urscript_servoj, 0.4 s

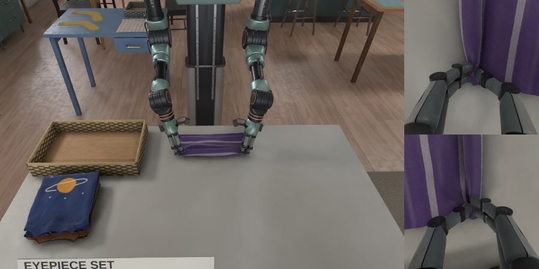R joints -9 -6 81 13 -58 -8, 403 -130 21, 25 28 -92, 97 -3 26, 0, tips 0 -8 145, 12 6 148, -12 11 147. L joints -4 -6 78 8 -64 -7, 412 138 20, 17 -23 -96, -98 3 -18, 3, tips 0 13 145, 12 -6 147, -12 -8 148. Torso joints 932. Base. Camera 1281 -74 872, -75 3 -66, 4 100 0
servoj([-0.1506, -0.1022, 1.4138, 0.2304, -1.0163, -0.1337]) # right
rq_move(255) # right
set_thumb([0.000, -0.008, 0.145]) # right
set_index([0.012, 0.006, 0.148]) # right
set_middle([-0.012, 0.011, 0.147]) # right
servoj([-0.0715, -0.1092, 1.3581, 0.1413, -1.1183, -0.1157]) # left
rq_move(249) # left
set_thumb([0.000, 0.013, 0.145]) # left
set_index([0.012, -0.006, 0.147]) # left
set_middle([-0.012, -0.008, 0.148]) # left
set_torso([0.932])
set_base([0.000, 0.000, 0.0000])

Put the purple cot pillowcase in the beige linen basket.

servoj([-0.1470, -0.1035, 1.4351, 0.2220, -1.0724, -0.1148]) # right
set_thumb([0.000, 0.002, 0.141]) # right
set_index([0.012, -0.005, 0.143]) # right
set_middle([-0.012, 0.000, 0.143]) # right
servoj([-0.0886, -0.1110, 1.3941, 0.1385, -1.1371, -0.1145]) # left
rq_move(255) # left
set_thumb([0.000, 0.002, 0.141]) # left
set_index([0.012, 0.003, 0.143]) # left
set_middle([-0.012, 0.003, 0.143]) # left
